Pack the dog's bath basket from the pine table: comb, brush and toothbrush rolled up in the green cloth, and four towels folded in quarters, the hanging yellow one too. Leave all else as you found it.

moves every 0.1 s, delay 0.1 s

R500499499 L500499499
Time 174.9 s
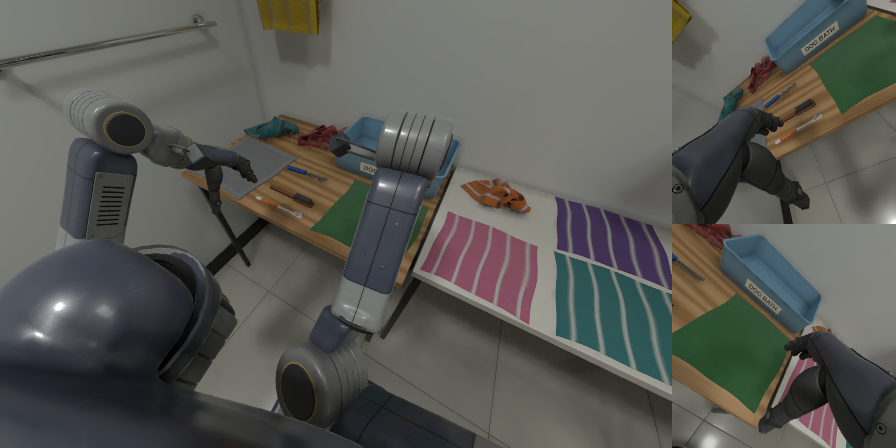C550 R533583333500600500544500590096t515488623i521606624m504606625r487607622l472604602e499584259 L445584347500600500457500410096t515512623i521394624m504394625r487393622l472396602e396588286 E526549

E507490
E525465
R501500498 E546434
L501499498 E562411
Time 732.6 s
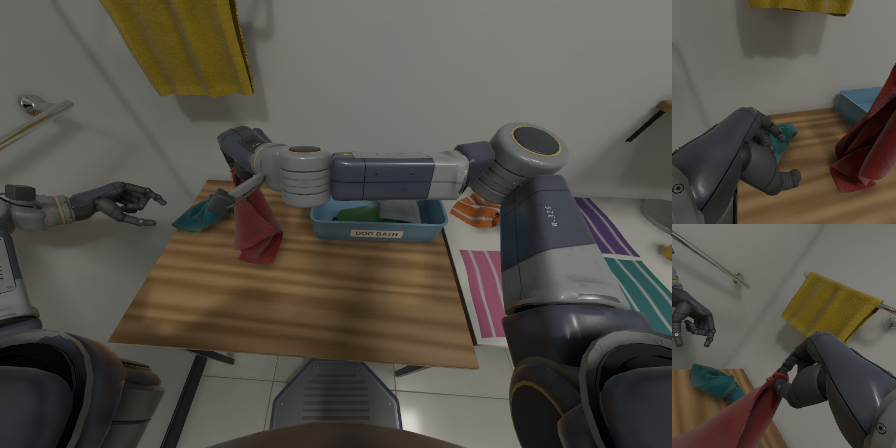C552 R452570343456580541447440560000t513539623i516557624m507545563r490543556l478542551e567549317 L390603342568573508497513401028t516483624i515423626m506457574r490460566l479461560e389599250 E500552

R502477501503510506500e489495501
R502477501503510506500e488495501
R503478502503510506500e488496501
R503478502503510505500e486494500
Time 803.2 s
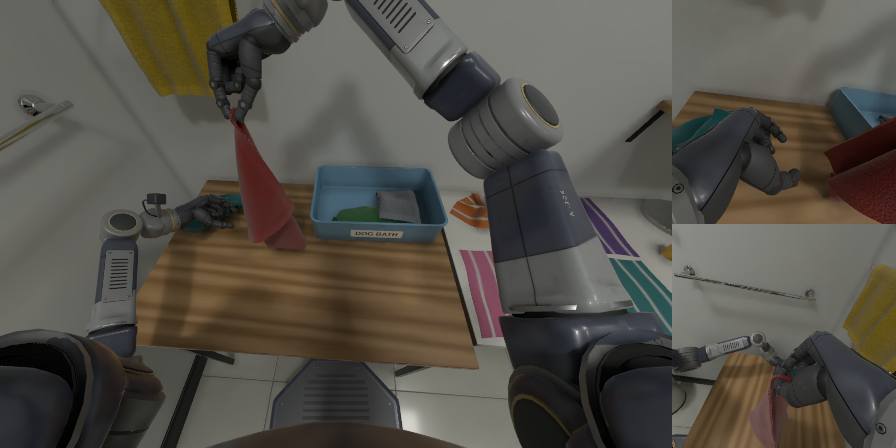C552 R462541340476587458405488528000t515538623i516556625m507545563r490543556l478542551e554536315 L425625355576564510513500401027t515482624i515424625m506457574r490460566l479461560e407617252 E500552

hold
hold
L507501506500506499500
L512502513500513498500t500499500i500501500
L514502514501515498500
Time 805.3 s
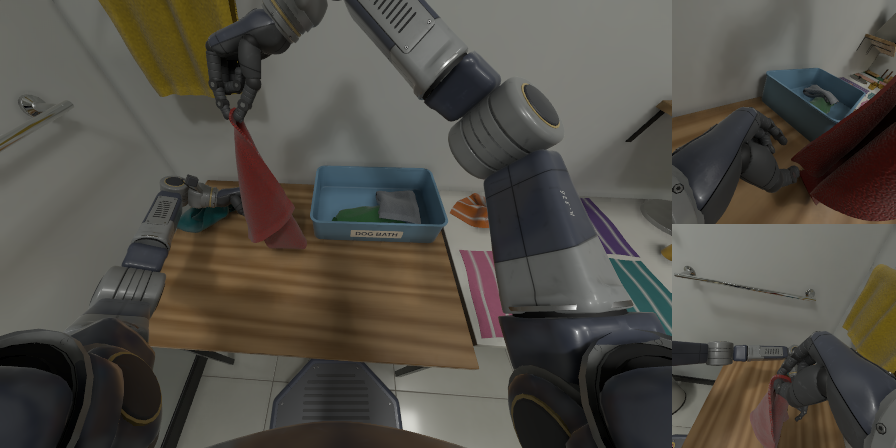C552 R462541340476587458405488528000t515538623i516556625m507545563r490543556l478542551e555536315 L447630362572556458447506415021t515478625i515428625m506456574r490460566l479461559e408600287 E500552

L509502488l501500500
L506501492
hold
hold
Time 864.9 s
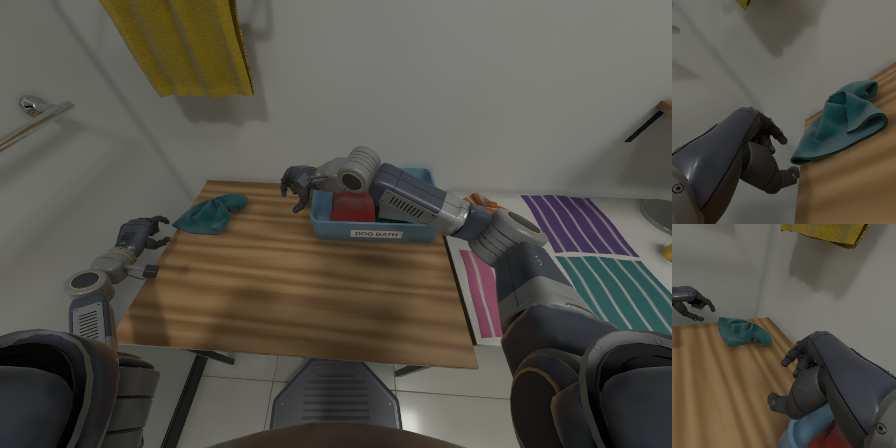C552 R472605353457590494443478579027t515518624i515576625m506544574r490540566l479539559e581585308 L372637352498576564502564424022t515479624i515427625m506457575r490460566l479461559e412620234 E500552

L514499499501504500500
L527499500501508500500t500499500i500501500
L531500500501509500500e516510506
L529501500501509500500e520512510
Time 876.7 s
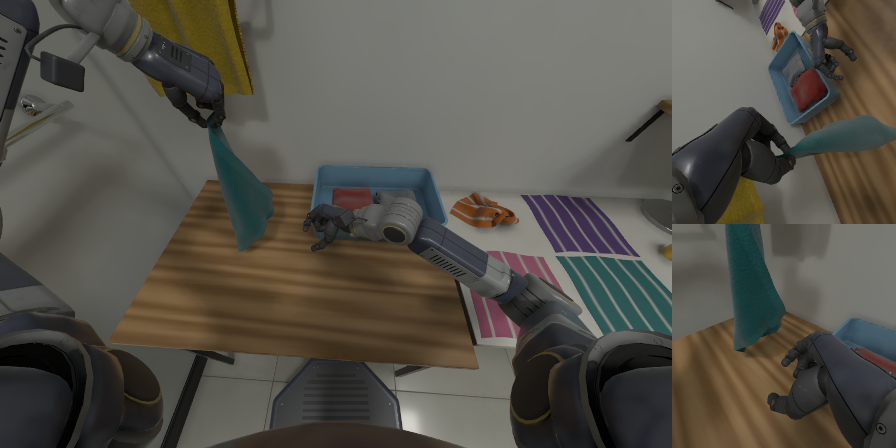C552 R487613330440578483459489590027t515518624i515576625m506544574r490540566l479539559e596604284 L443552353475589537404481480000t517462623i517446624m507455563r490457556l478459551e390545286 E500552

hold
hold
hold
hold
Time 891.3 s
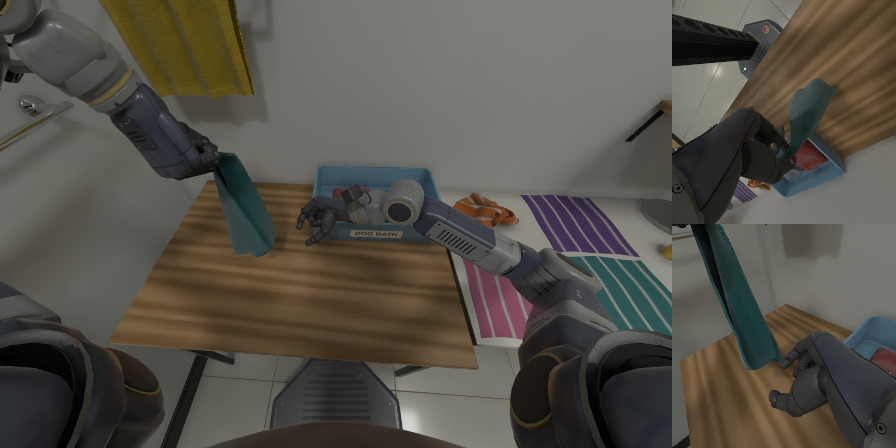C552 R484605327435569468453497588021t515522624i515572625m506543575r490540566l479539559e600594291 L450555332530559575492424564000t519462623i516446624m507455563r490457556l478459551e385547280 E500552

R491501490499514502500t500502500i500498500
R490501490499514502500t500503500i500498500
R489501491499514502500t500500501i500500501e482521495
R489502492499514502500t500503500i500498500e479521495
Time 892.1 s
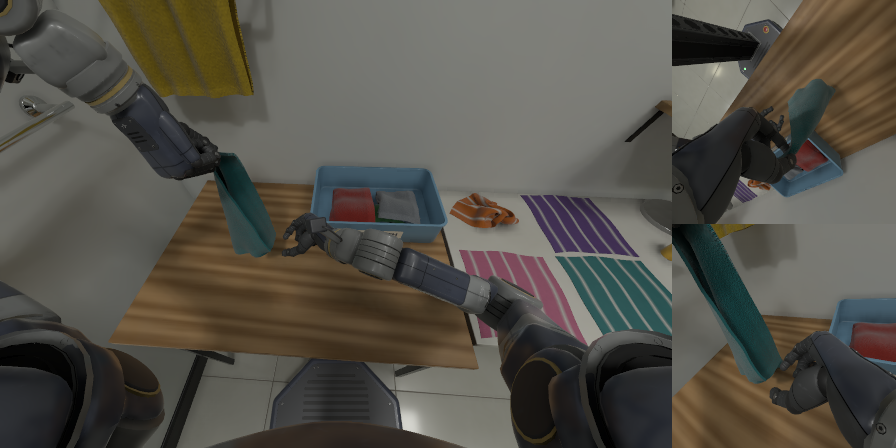C552 R474606320423564495493499600016t515525625i515569625m506543574r490540566l479539559e584611286 L450555332530559575492424564000t519462623i516446624m507455563r490457556l478459551e385547280 E500552

R487503493499513502500
R492501496500508501500
R498500498
hold
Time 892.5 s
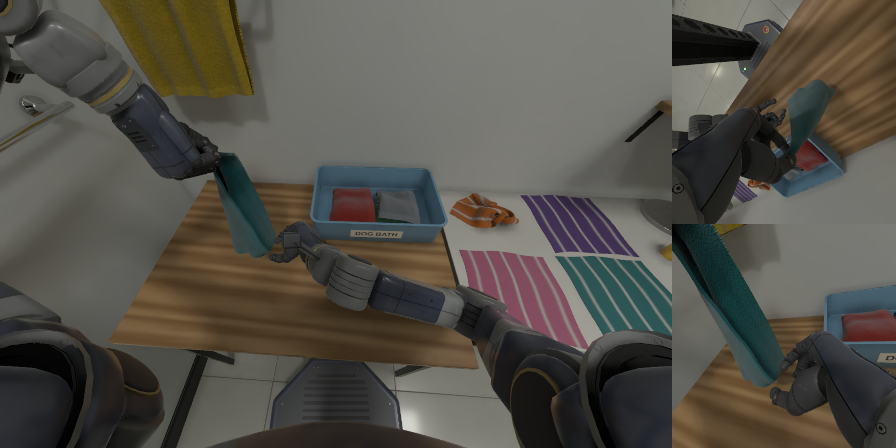C552 R469608318422562508511500599016t515525624i515569625m506543574r490540566l479539559e573617285 L450555332530559575492424564000t519462623i516446624m507455563r490457556l478459551e385547280 E500552

R502500499500500501500
hold
R500499499500500500500
R500499499
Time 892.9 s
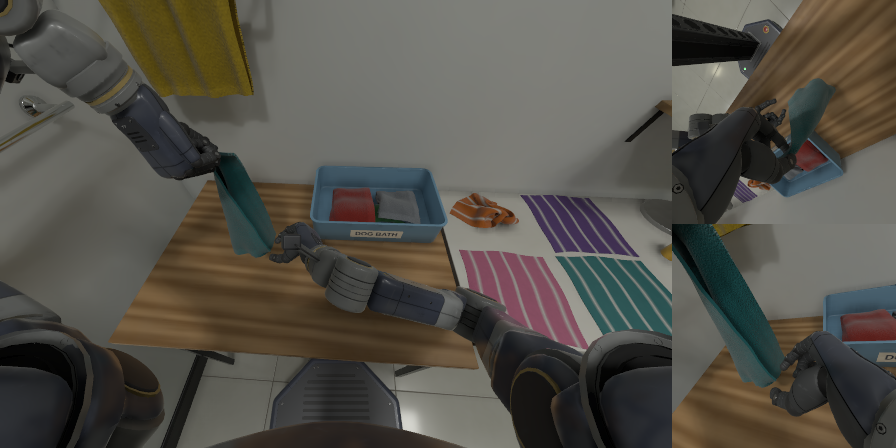C552 R469608318421561509511500599016t515525624i515569625m506543574r490540566l479539559e573617284 L450555332530559575492424564000t519462623i516446624m507455563r490457556l478459551e385547280 E500552

hold
hold
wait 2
R502500499
hold
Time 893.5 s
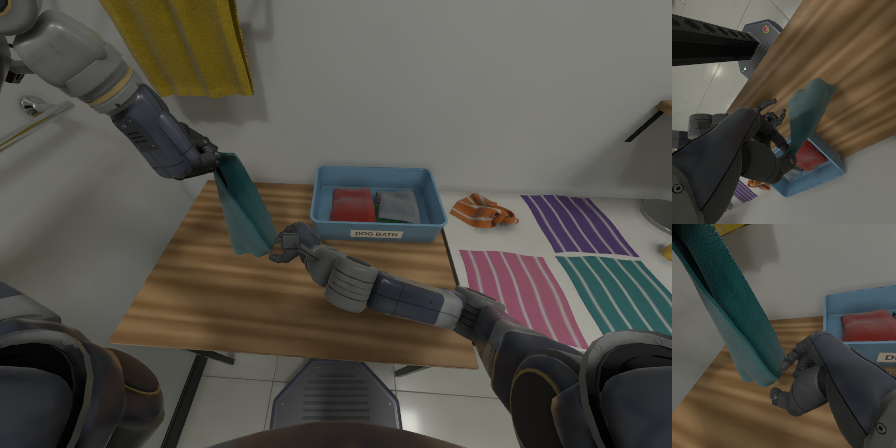C552 R469608318422561509511500599016t515525624i515569625m506543574r490540566l479539559e573617284 L450555332530559575492424564000t519462623i516446624m507455563r490457556l478459551e385547280 E500552

hold
hold
hold
hold
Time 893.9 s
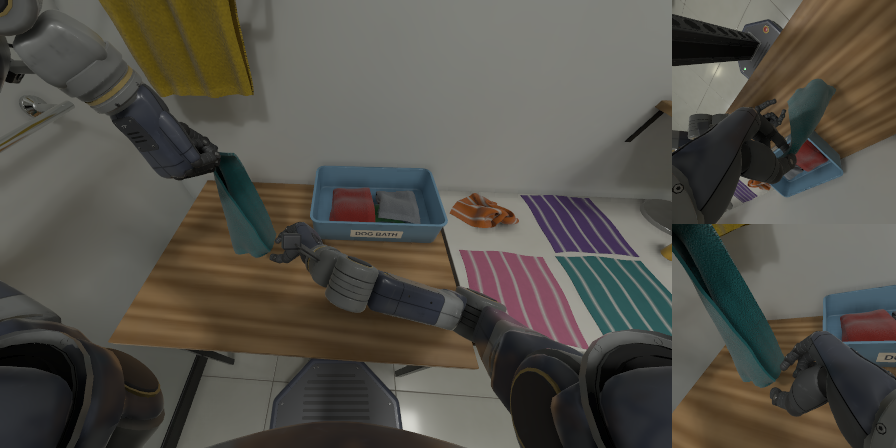C552 R469608318422561509511500599016t515525624i515569625m506543574r490540566l479539559e573617284 L450555332530559575492424564000t519462623i516446624m507455563r490457556l478459551e385547280 E500552

hold
hold
hold
R497501499
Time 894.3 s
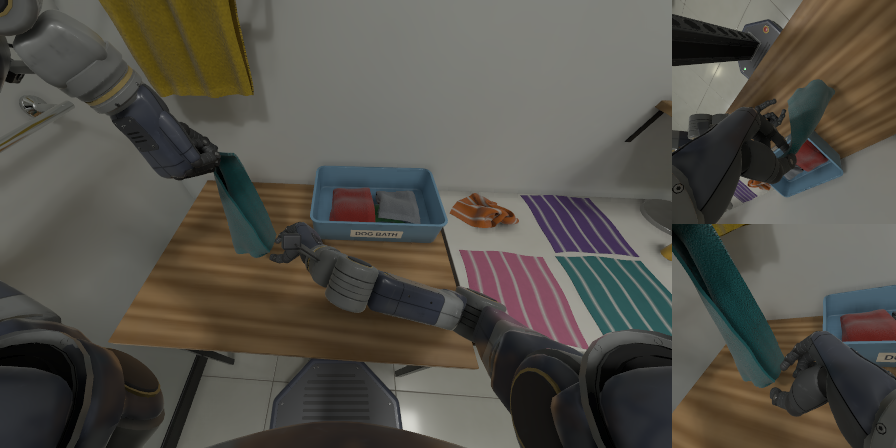C552 R469608318422561509511500599016t515525624i515569625m506543574r490540566l479539559e573617284 L450555332530559575492424564000t519462623i516446624m507455563r490457556l478459551e385547280 E500552

R493503499
R491505498
R491504498e494499505
R492504499
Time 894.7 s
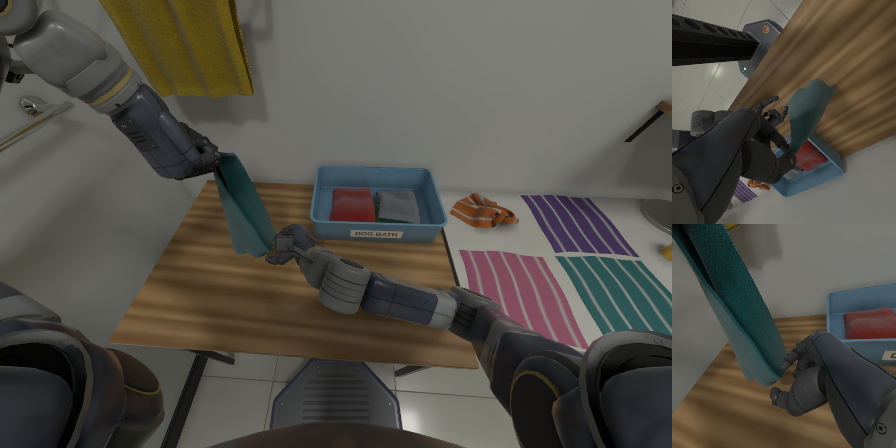C552 R466609318422562509511500599016t515525624i515569625m506543574r490540566l479539559e571617284 L450555332530559575492424564000t519462623i516446624m507455563r490457556l478459551e385547280 E500552

R492504499
R492504499
R492505499
R492505498
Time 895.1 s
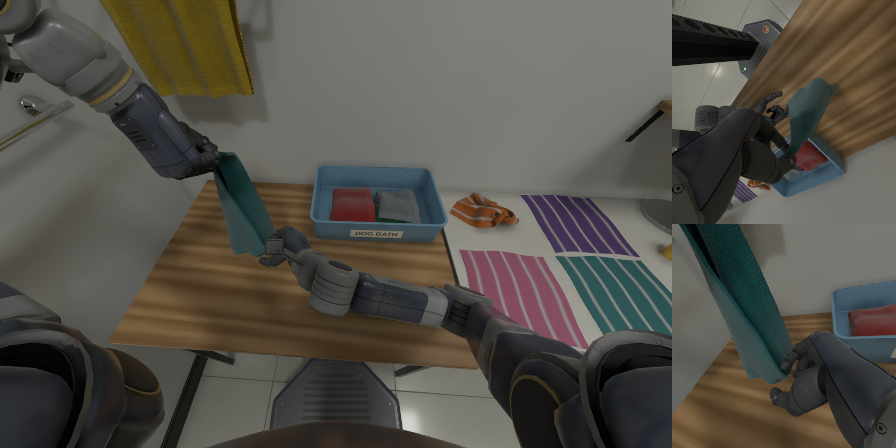C552 R462611318422562509511500599016t515525624i515569625m506543574r490540566l479539559e568617286 L450555332530559575492424564000t519462623i516446624m507455563r490457556l478459551e385547280 E500552

R493504498
R496502499
hold
R501499499
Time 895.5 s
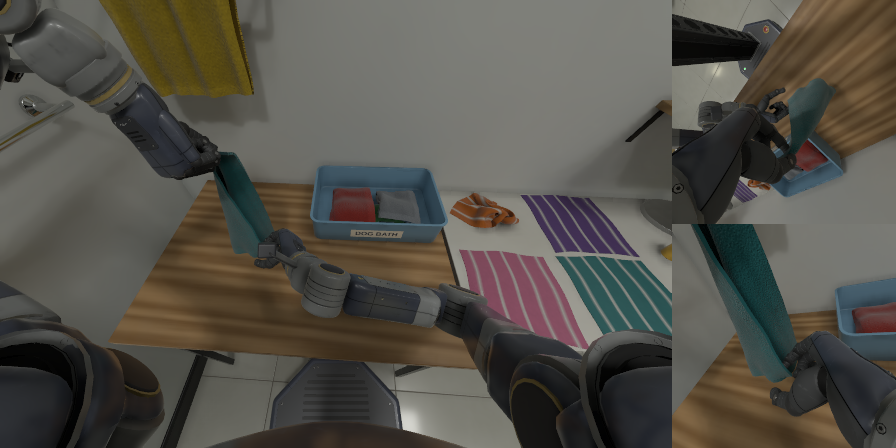C552 R459613318422562509511500599016t515525624i515569625m506543574r490540566l479539559e566617286 L450555332530559575492424564000t519462623i516446624m507455563r490457556l478459551e385547280 E500552

hold
hold
hold
hold
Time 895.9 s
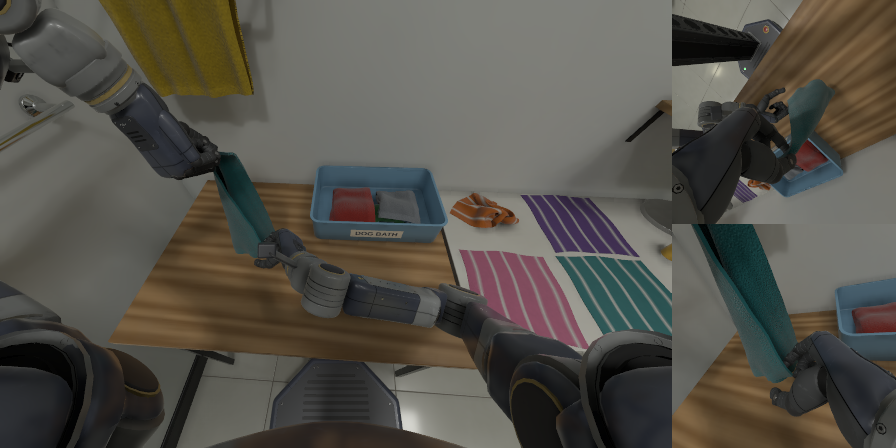C552 R459613318422561509511500599016t515525624i515569625m506543574r490540566l479539559e566617286 L450555332530559575492424564000t519462623i516446624m507455563r490457556l478459551e385547280 E500552

hold
hold
hold
hold
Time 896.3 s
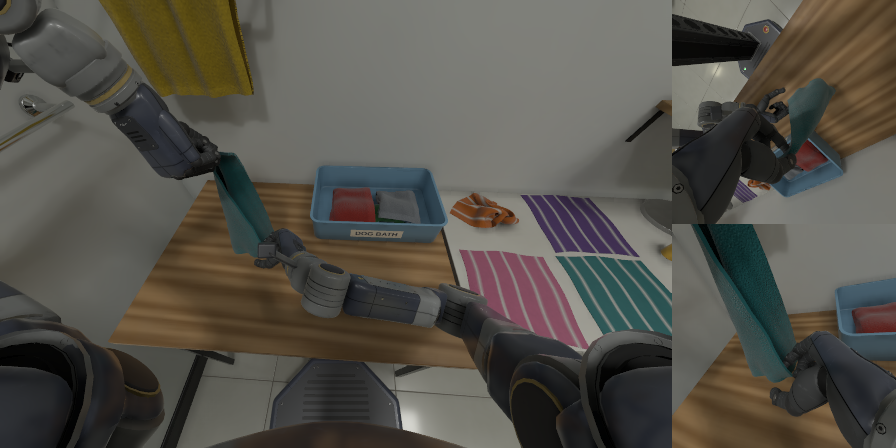C552 R459613318422561509511500599016t515525624i515569625m506543574r490540566l479539559e566617286 L450555332530559575492424564000t519462623i516446624m507455563r490457556l478459551e385547280 E500552

hold
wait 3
R501499500t500502500i499497500
R501499501i500498500m500500499
R501500502m499500500
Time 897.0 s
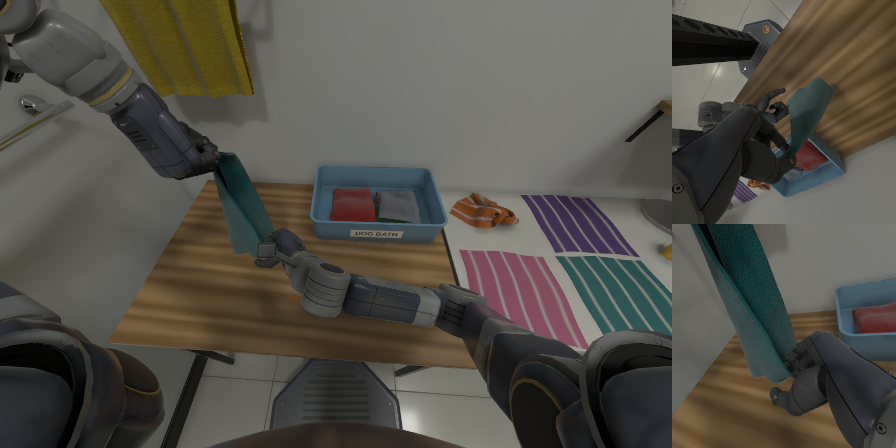C552 R459613318422562509511500599014t515526624i515568625m506543574r490540566l479539559e566617286 L450555332530559575492424564000t519462623i516446624m507455563r490457556l478459551e385547280 E500552

Rt500503500i500496500
R500499501
R500499501t500503500i500496500
R501499501t500503501i500496500m501500500
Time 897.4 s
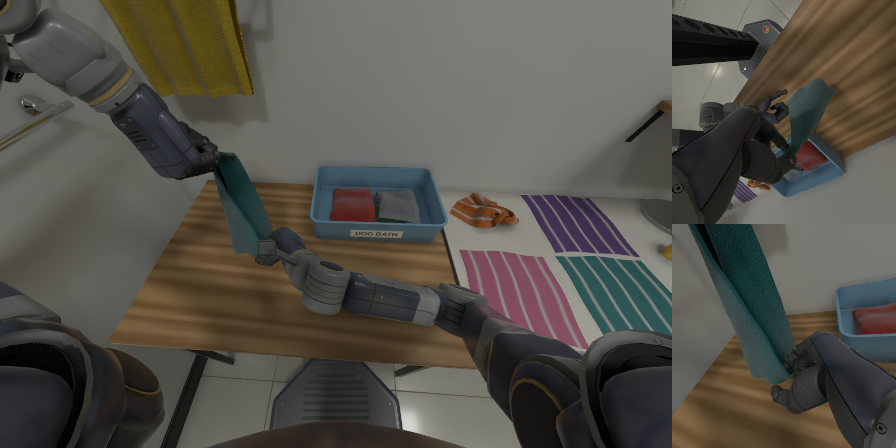C552 R459613319422562509511500599010t515529624i515564625m506543574r490540566l479539559e566617286 L450555332530559575492424564000t519462623i516446624m507455563r490457556l478459551e385547280 E500552

R501499501i500496500
R501500501t500503500i500496500
R500500501t500505500i501495500
R501500501t500505500
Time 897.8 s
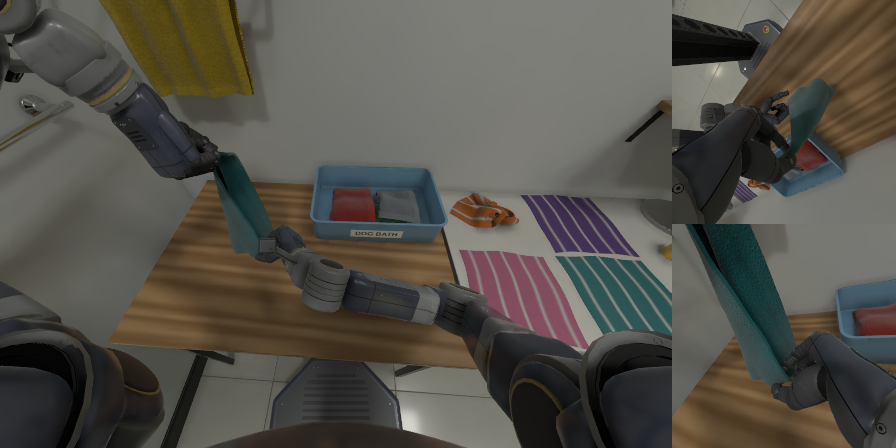C552 R459613320422561509511500599004t515532624i516560625m507543574r490540566l479539559e566617287 L450555332530559575492424564000t519462623i516446624m507455563r490457556l478459551e385547280 E500552

R501499501t500504500i501495500
R501500501t500505500i500495500e501497504
R500500501t500505500i500495500e501497504
Rt500505500i501495499
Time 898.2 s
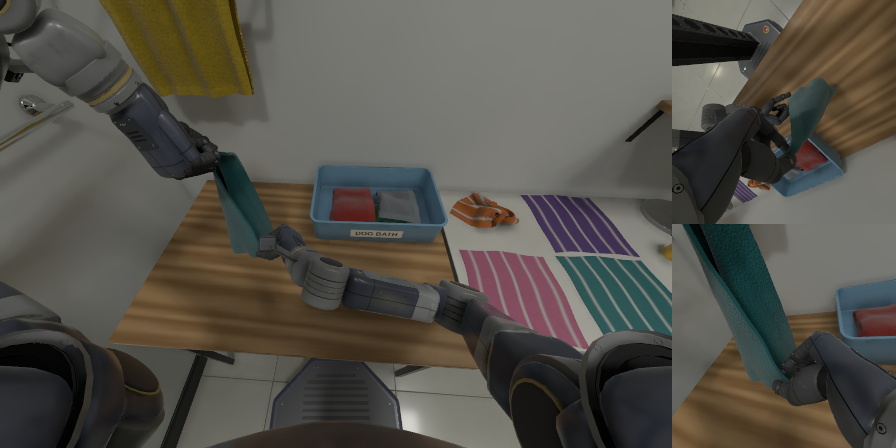C552 R459613321422562509511500599000t515537625i516555626m507543574r490540566l479539559e566616288 L450555332530559575492424564000t519462623i516446624m507455563r490457556l478459551e385547280 E500552

Rt500507499i501493498
R501499499t500509499i501493498
Rt500507498i501493498
Rt501512496i502487496m500500498r500501498l500500498
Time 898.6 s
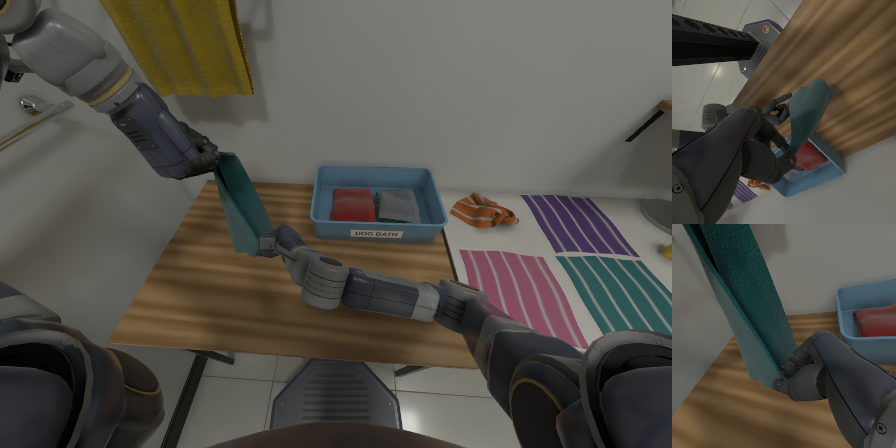C552 R458613321422562509511500599000t515539626i516555627m507543574r490540566l479539559e566616288 L450555332530559575492424564000t519462623i516446624m507455563r490457556l478459551e385547280 E500552

Rt501517493i503482493m500500497r500500497
Rm500500497r500500497l501500497
R501499499m500500497r500500497
Rt501517494i503483494m500500497r500500497l501501498
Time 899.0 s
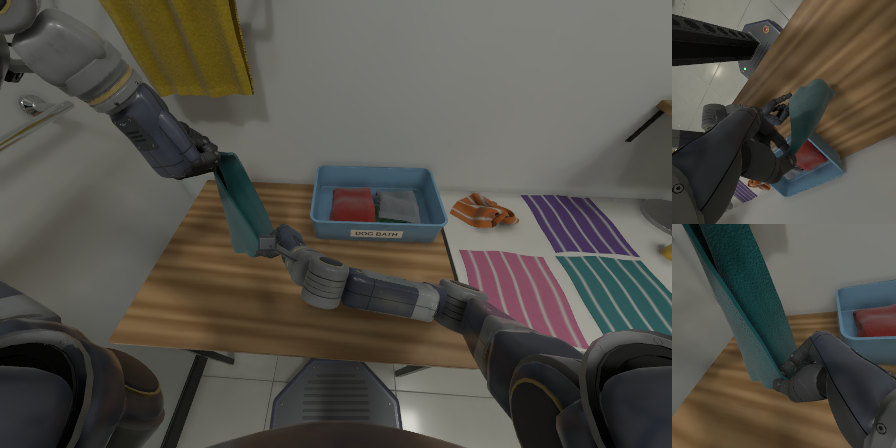C552 R459613321422561509511500599000t515539625i516554626m507543571r490540563l479539557e566616288 L450555332530559575492424564000t519462623i516446624m507455563r490457556l478459551e385547280 E500552

Rm500500497r500500497l501501498
Rm500500497r500500497l500500498
Rm500500497l500500498
Rm500500497r500501497l500500498
Rm500500497l500501498
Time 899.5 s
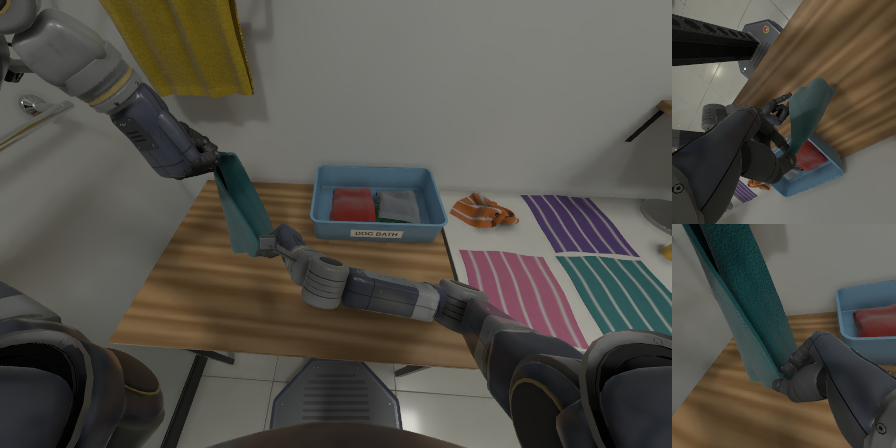C552 R459613321422561509511500599000t515538626i516553626m507543567r491540559l479540554e566616288 L450555332530559575492424564000t519462623i516446624m507455563r490457556l478459551e385547280 E500552

Rm500501498
Rm500501498r499501499l500501499
Rm500501499l500501499
Rm500501499r499501499
Rr500502499
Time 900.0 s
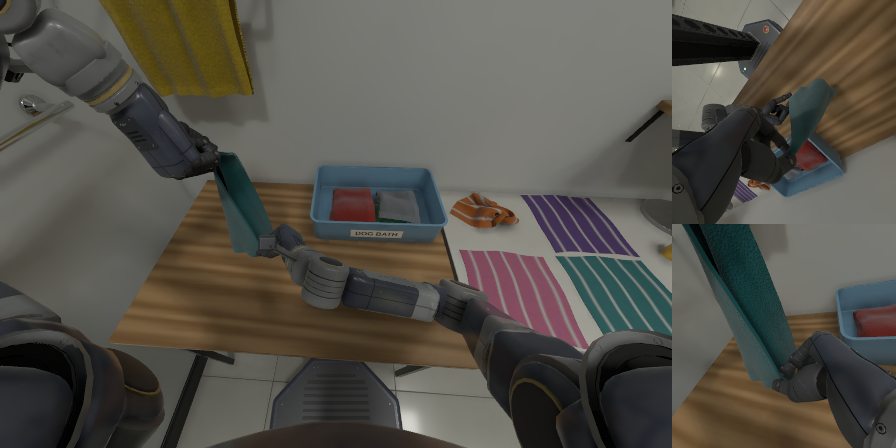C552 R459613321422562509511500599000t515538626i516553626m507544563r490542556l478541551e566616288 L450555332530559575492424564000t519462623i516446624m507455563r490457556l478459551e385547280 E500552

hold
hold
hold
R501499498500501500500
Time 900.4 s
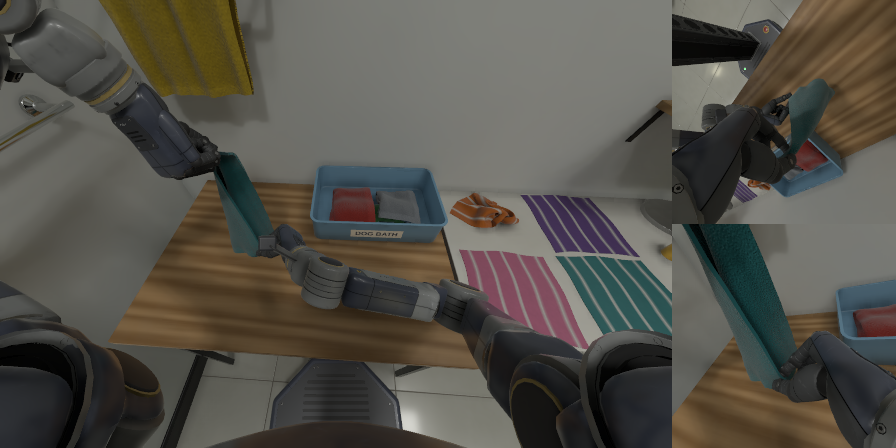C552 R459613321422562509511500599000t515538626i516553626m507545563r490543556l478542551e566616288 L450555332530559575492424564000t519462623i516446624m507455563r490457556l478459551e385547280 E500552

R502499498500503500500t501514495i502489496m500499503r500499502l500499501
R501500498500503500500t500503498i500500499m500498507r500499504l501499503
R501500497500503500500t500502499i500502500m500499507r500497508l501498507
R501500498500503500500t500494499i498514501m500500506r500499505l500499505
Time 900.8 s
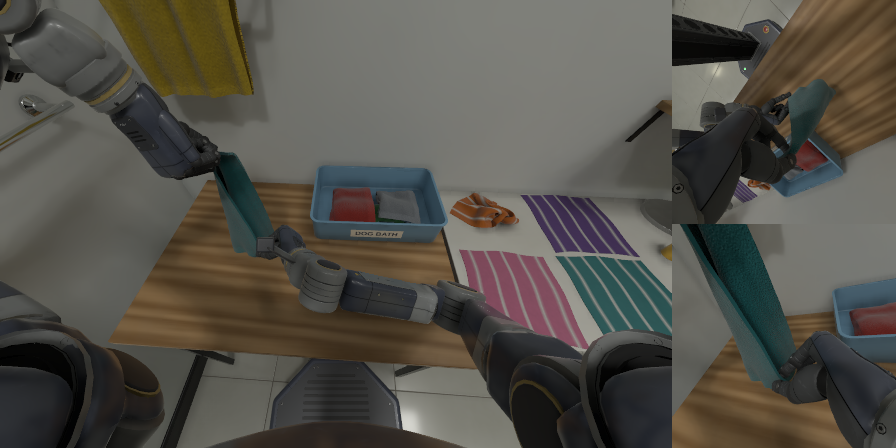C552 R459613321422562512515500599000t515535626i517552626m507543568r490542559l479541553e565616288 L450555332530559575492424564000t519462623i516446624m507455563r490457556l478459551e385547280 E500552

R501499497500503500500t500494499i498518500m499500506
R500499497500504500500t499493498i498515498r500500502l500500502
R498499498500506500500t500497499i500502498m500500502
R497500498500506500500t500499500i500497500r500500502
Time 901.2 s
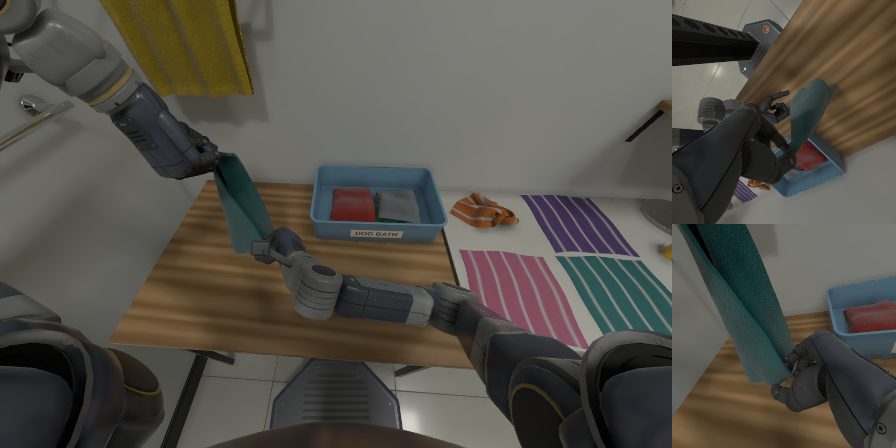C552 R458613320423562516520500598011t515530624i515568625m506543574r490541564l478540558e563617287 L450555332530559575492424564000t519462623i516446624m507455563r490457556l478459551e385547280 E500552

R497500497500506500500t500501501r500500502l501500501
R497499497501506500500i500498500
R498499498501506501500r500499501
R499500498500504501500i500499500
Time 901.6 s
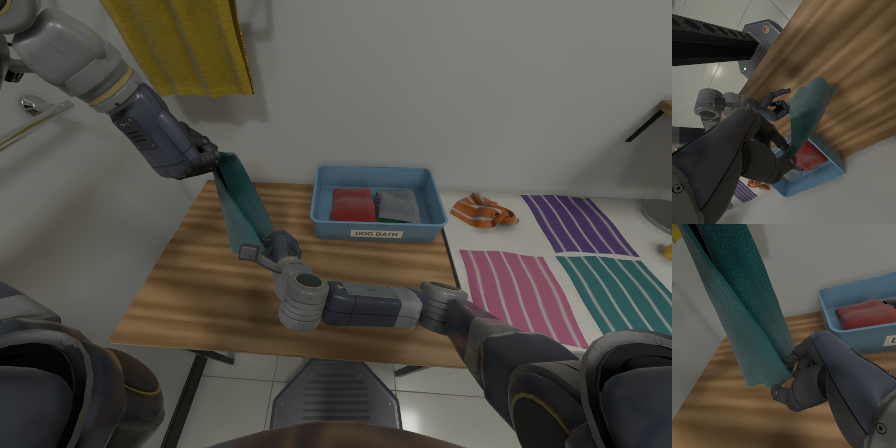C552 R457613320425562523530500596009t515530625i515564625m507543574r490541566l479539559e557617288 L450555332530559575492424564000t519462623i516446624m507455563r490457556l478459551e385547280 E500552

hold
hold
Rt500501500
Rt501506499i501495499m500500499r500500499
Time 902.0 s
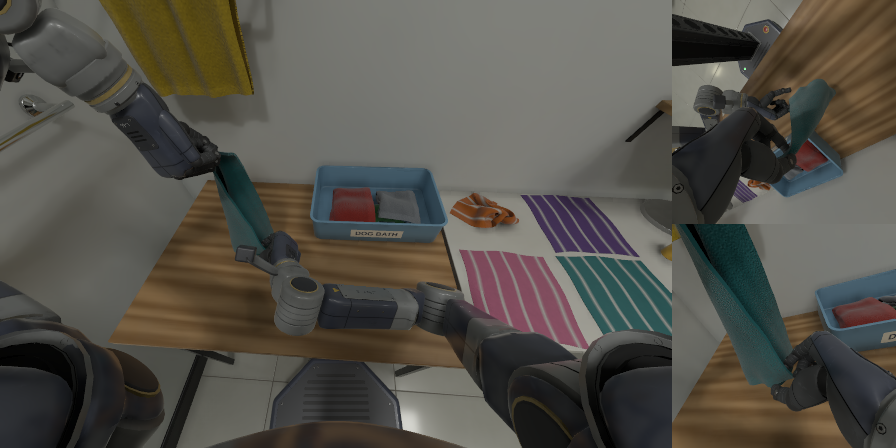C552 R457613319425561525532500595008t515530625i515564626m507543574r490540566l479539559e556617288 L450555332530559575492424564000t519462623i516446624m507455563r490457556l478459551e385547280 E500552

Rt500503500i500497500m499500500r499500500
R501499500t500504499i500496499
Rt499501500i500499500m500500501
Rt500503499i500497499m501500500
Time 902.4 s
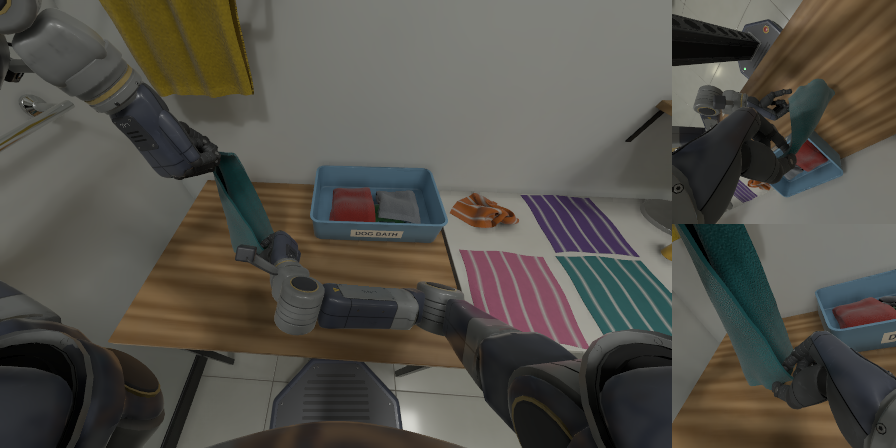C552 R457613320425561525532500595002t515535624i516559625m506543574r490540566l479539559e556617288 L450555332530559575492424564000t519462623i516446624m507455563r490457556l478459551e385547280 E500552

Rt500500501i500500501r501500500
Rt500503499i500498499
Rt500500501i500499501m499500500
Rt500503499i500498499
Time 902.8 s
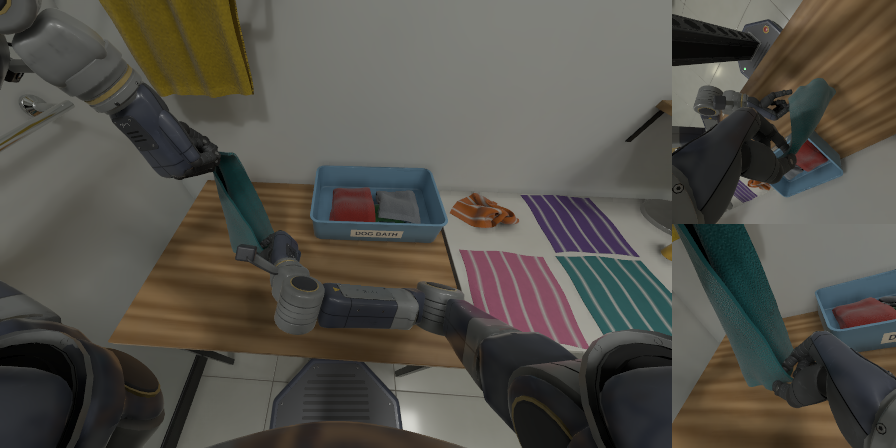C552 R457613320425561525532500595000t515537624i516558625m507543574r490540566l479539559e556617288 L450555332530559575492424564000t519462623i516446624m507455563r490457556l478459551e385547280 E500552

Rt501506498i501494498m500500498r500501498l500500499
Rt500499500i500500501m500500501r499500500l500499500
Rt500500501i500500501m500500501
Rt500503499i500498499m500500501
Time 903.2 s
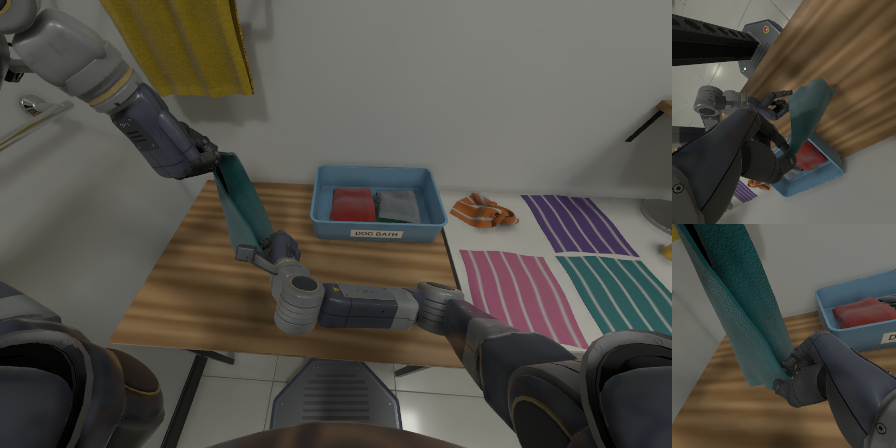C552 R457613320425561525532500595000t515537624i516557626m506543574r490540565l479539559e556617288 L450555332530559575492424564000t519462623i516446624m507455563r490457556l478459551e385547280 E500552

R501499500t501510497i502491496m500500497r500501498l500501498
Rt501512496i502489496r500500497l501500497
Rt501512496m500500497l501501497
Ri502488496m500500497r500500497l501501497
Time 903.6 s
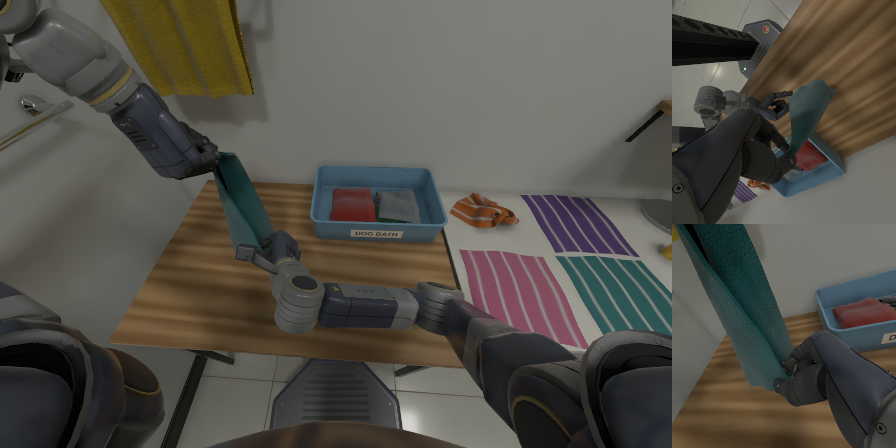C552 R457613320425561525532500595000t516539624i517556625m506543572r490540564l479539557e556617288 L450555332530559575492424564000t519462623i516446624m507455563r490457556l478459551e385547280 E500552

Rm500500497r500500497
Rm500500497l500500498
Rm500500497r500501497l500500498
Rm500500497l500500498
Rm500500497r500501497l500501498
Rm500500497l500501498
Rr500501498
Rm500501498l500501499
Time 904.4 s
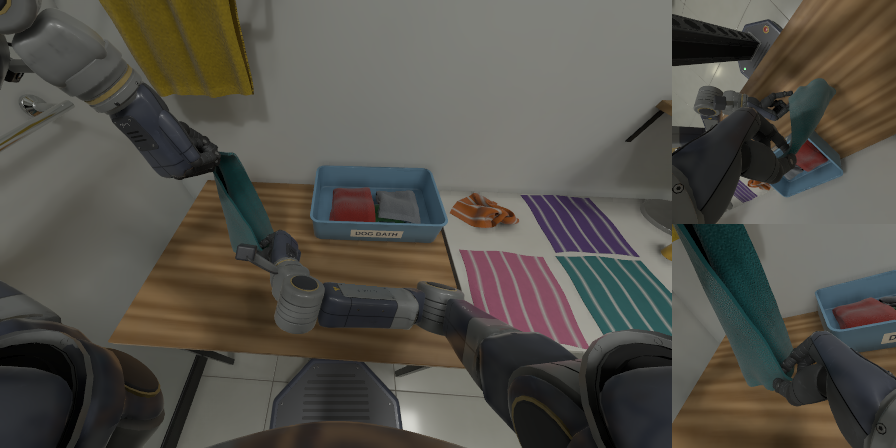C552 R457613320425561525532500595000t516539624i517556625m506544564r490541557l478541552e556617288 L450555332530559575492424564000t519462623i516446624m507455563r490457556l478459551e385547280 E500552

Rr500501499
Rr500502499
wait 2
R502499499499500497500 L500502503498495498500
R504498499499501494500 L499504507496489495500e497498495
R505497500499501494500 L498505508495487494500e498498496
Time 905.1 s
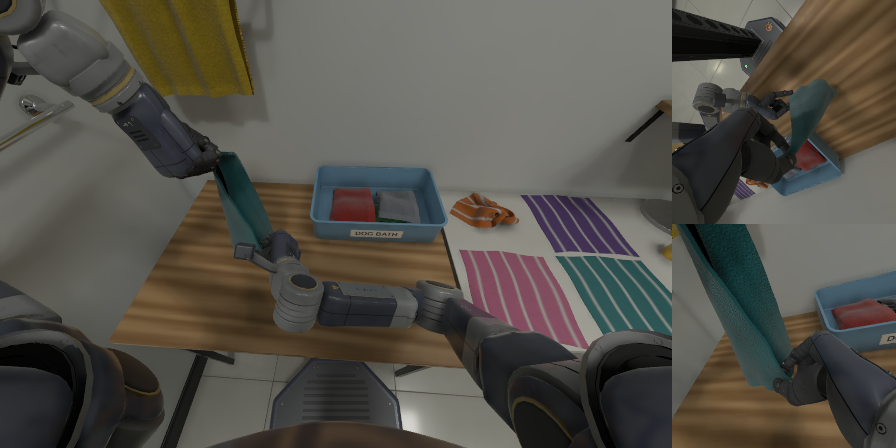C552 R457613320427564525532500595000t516539624i517556625m506545563r490543556l478542551e555617288 L450556333528560575487425565000t519462623i516446624m507455563r490457556l478459551e385547280 E500552

R505497499498501494500 L498504508495487494500e499501499
R505496498498501494500 L499504508495487494500e500500500
R505496498498501494500 L499504508495486494500e499496497
R506496499499501494500 L498504508495486494500e499499498
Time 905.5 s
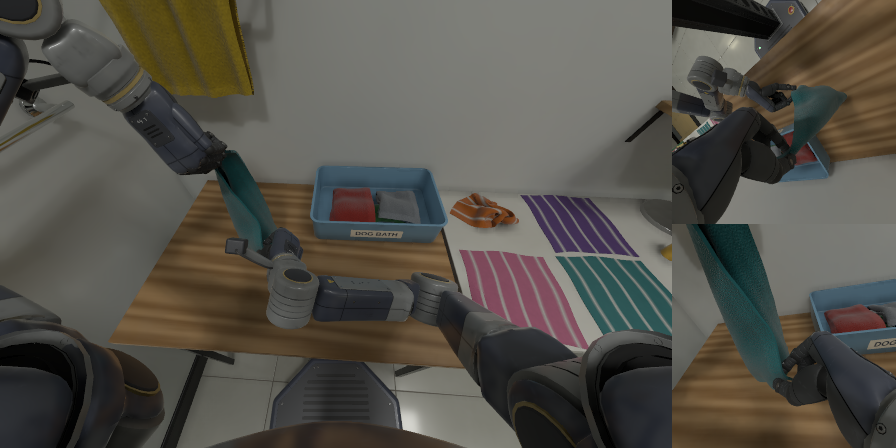C552 R459612320434571524534500594000t516539624i517556625m506545563r490543556l478542551e552614291 L449558337518564574467433566000t518462623i516446624m507455563r490457556l478459551e385547279 E500552

R506496499499501493500 L498504508495487493500e499500498
R506496498498501493500 L498505509495487493500e500501500
R506496497498501494500 L497505509495487494500
R507495497498501494500 L499505508495487494500
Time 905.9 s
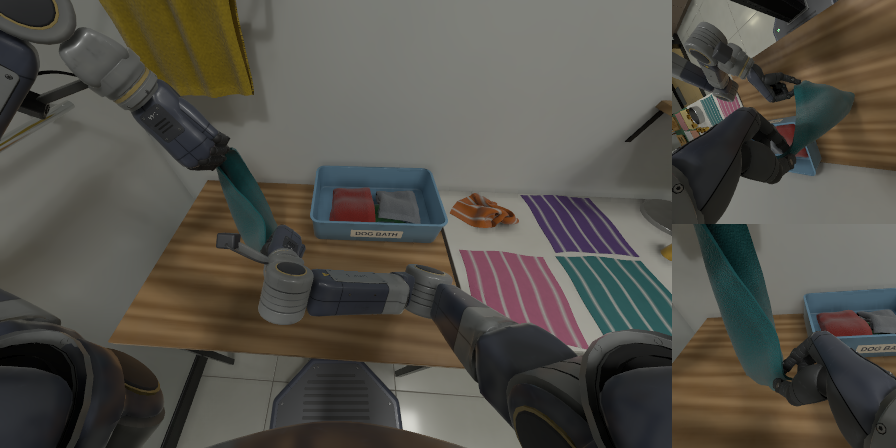C552 R462611320441578523535498594000t516539624i517556625m506545563r490543556l478542551e549611294 L447561341510569572447442562000t518462623i516446624m507455563r490457556l478459551e385546278 E500552

R507495497498500494500 L499504508495487494500
R507494497498501494500 L498504509496487494500
R507494496499501494500 L498504509495486494500
R506494497499501494500 L498504508495486494500
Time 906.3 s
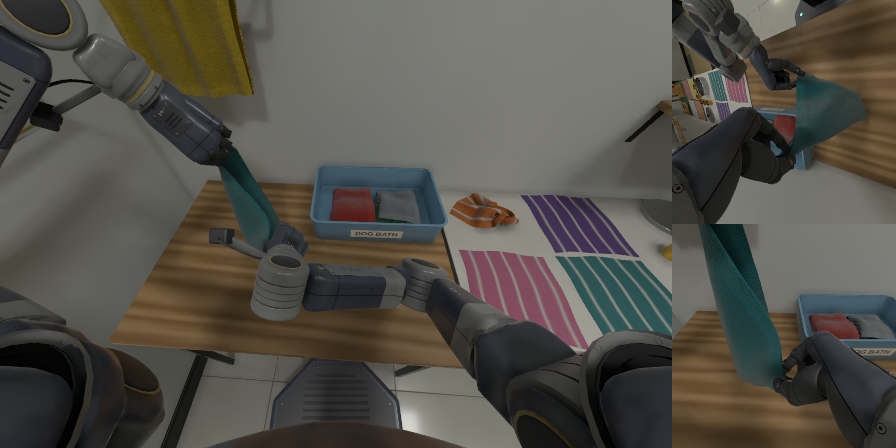C552 R465609318449583521536498593000t516539624i517556625m506545563r490543556l478542551e546608297 L445563346502574568430453554000t518462623i516446624m507455563r490457556l478459551e385548279 E500552

R506493498498501494500e494488510 L498504509495487494500e500501501
R505492498498500494500e496477519 L498505509495487494500
R505491499498500494500e500463528 L499504509495487494500
R503488498499500495500e503439537 L499504509495487494500
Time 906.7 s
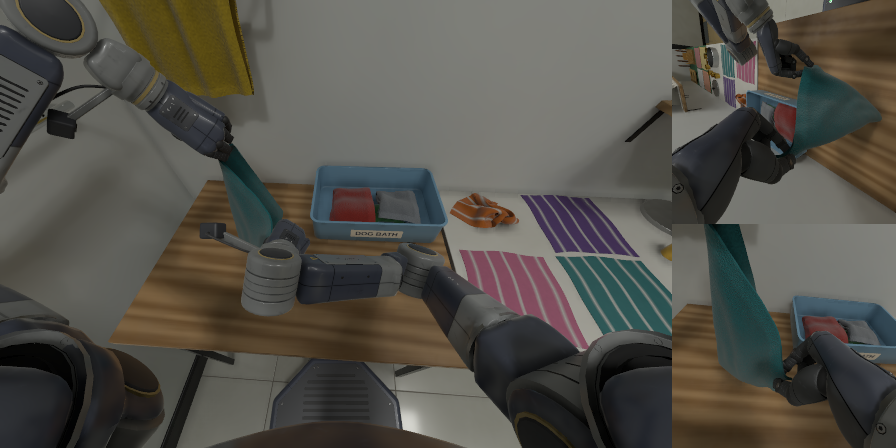C552 R467606318457588520536497593000t516539624i517556625m506545563r490543556l478542551e543602302 L444566350496579561417464542000t517462623i516446624m507455563r490457556l478459551e385549279 E500552

R506489500498501494500e506421538 L498504509496487494500e501509505
R510490501498502492500e504437524 L497505508496487494500
R509489501498502493500e499464510 L497504509495487494500
R505488499498501494500e496475505 L498504509495487494500
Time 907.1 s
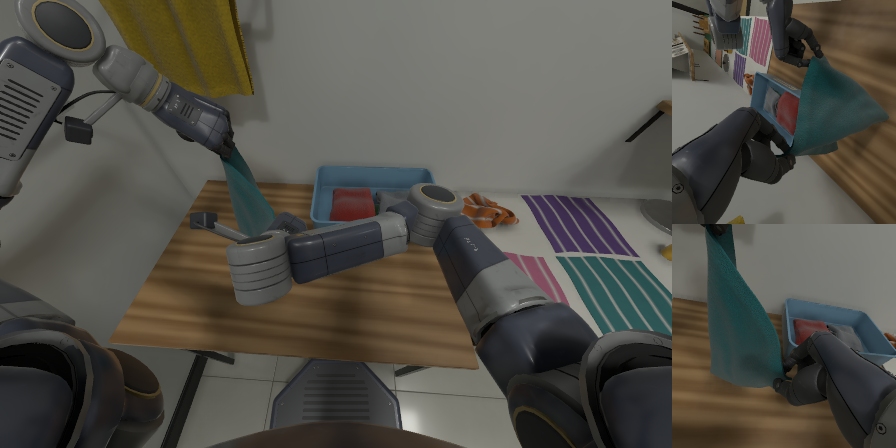C552 R470602318466592519538495592000t516539624i517556625m506545563r490543556l478542551e545575315 L442568354492584554407475526000t517462623i516446624m507455563r490457556l478459551e385552280 E500552

R503488499497501494500e494476503 L498504509495487494500
R503487500498501493500e495472503 L498504509495486494500
R502487501498500493500e496473502 L498505509495486494500
R502488502498500494500e497474501 L497505509495487494500
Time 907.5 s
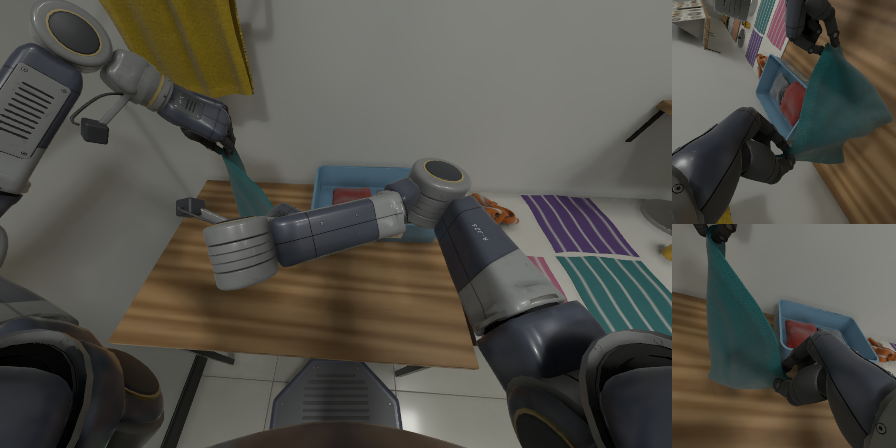C552 R472597318476596516539494592000t516539624i517556625m506545563r490543556l478542551e542563317 L441571358490589544401486508000t517462623i516446624m507455563r490457556l478459551e386553281 E500552

R502488503498501494500e497476500 L497504509495487494500e501504502
R502487505499501494500e497477499 L497504509496487494500
R501487506499501494500e496479498 L498504509496487494500
R501488505498501494500e497482498 L497504509495487494500
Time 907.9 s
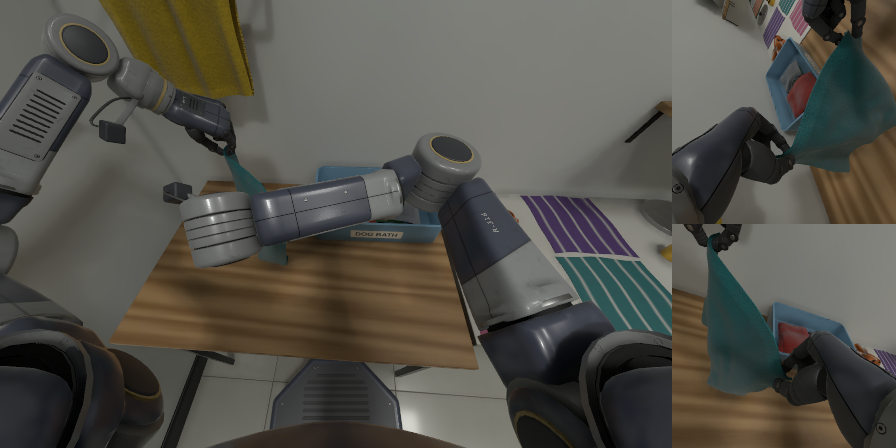C552 R472592320485598514539493592000t516539624i517556625m506545563r490543556l478542551e541552317 L439573362491593536401495489000t516462623i516446624m507455563r490457556l478459551e386554282 E500552

R500488505498501494500e495482497 L497504509495487494500
R500489505498501494500e494482496 L498505509495486494500
R500489505499501494500e495483496 L497505509495486494500
R500490506499501494500e495485496 L497504509495487494500
